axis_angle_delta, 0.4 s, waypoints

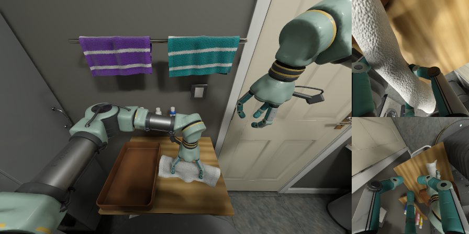R 435 -257 370, 21 0 -98, -48 87 -10, 36, tips 0 -26 147, 22 13 146, -22 13 147. L 425 -55 106, 1 0 -100, 98 -17 0, 80, tips 0 3 144, 60 -38 146, -60 -38 146. Base. Head 0 35. Camera 115 -3 598, 82 0 -58, 0 -100 0

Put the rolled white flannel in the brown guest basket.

right position: 0.0 0.1 0.0; gripper: 3.6; thumb: 0.0 0.0 0.0; index: 0.0 0.0 0.0; middle: 0.0 0.0 0.0
left position: 0.2 4.2 2.1; rotation: 0.00 0.00 -1.00 14.9; gripper: 7.7; thumb: 0.0 -0.8 -0.5; index: -0.1 0.4 0.1; middle: 0.1 0.4 0.1
head: -0.1 0.0
